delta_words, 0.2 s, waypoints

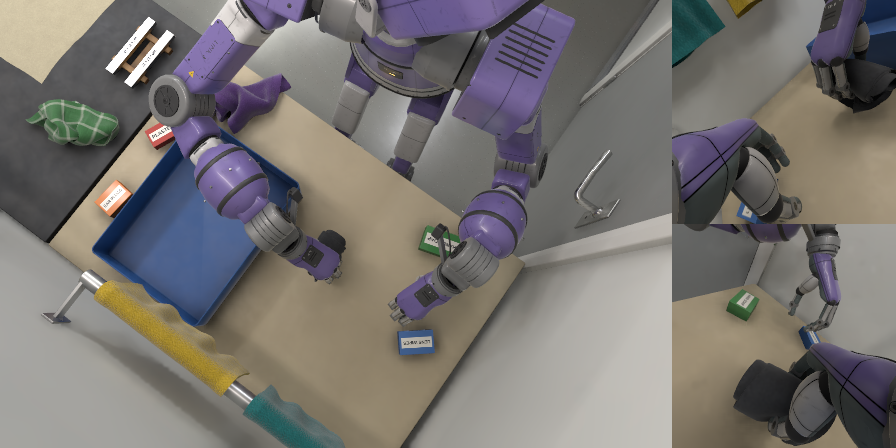R -30 1238 109, -2 100 1, 84 3 -53, 25, tips 15 24 124, 21 64 125, 4 65 125, -13 60 122. L 153 1218 29, 0 100 0, 78 0 63, 40, tips 15 -19 124, 21 -75 125, 4 -75 125, -12 -75 122. Base. Camera 1302, 0 99 15, 100 0 0

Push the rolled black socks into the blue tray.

R left 4 up 38 away 4 tipaway 1 tipleft 1 close 2t499502500i500498500m500500500r500499500 L right 0 close 1t500500500i500499500m500500500 B500500500
